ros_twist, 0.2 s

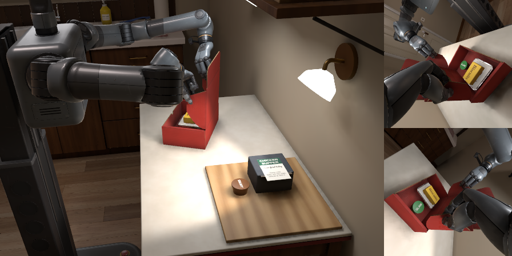R 479 96 211, 37 -9 -92, 30 95 3, 0, tips 17 38 123, 24 52 125, 6 52 124, -13 40 62. L 589 312 212, 31 -22 -92, 54 84 -2, 0, tips 17 -40 122, 24 -56 124, 6 -55 124, -14 -43 57. Base. Camera 311 -1103 770, 12 86 -49, 99 -16 -3

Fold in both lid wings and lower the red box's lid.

right_twist: {linear: {x: 0.010, y: 0.030, z: 0.000}, angular: {x: 0.08, y: -0.03, z: -0.28}}
right_gripper: {position: 0.000}
right_thumb: {thumb_x: 0.000, thumb_y: 0.000, thumb_z: 0.000}
right_index: {index_x: 0.000, index_y: 0.000, index_z: 0.000}
right_middle: {middle_x: 0.000, middle_y: 0.000, middle_z: 0.000}
right_ring: {ring_x: 0.000, ring_y: 0.000, ring_z: -0.009}
left_twist: {linear: {x: -0.022, y: -0.029, z: 0.001}, angular: {x: -0.06, y: 0.08, z: 0.27}}
left_gripper: {position: 0.000}
left_thumb: {thumb_x: 0.001, thumb_y: -0.008, thumb_z: -0.005}
left_index: {index_x: -0.005, index_y: 0.007, index_z: -0.002}
left_middle: {middle_x: 0.000, middle_y: 0.013, middle_z: -0.007}
left_ring: {ring_x: 0.000, ring_y: 0.000, ring_z: 0.000}
cmd_vel: {linear: {x: 0.000, y: 0.000}, angular: {z: 0.00}}
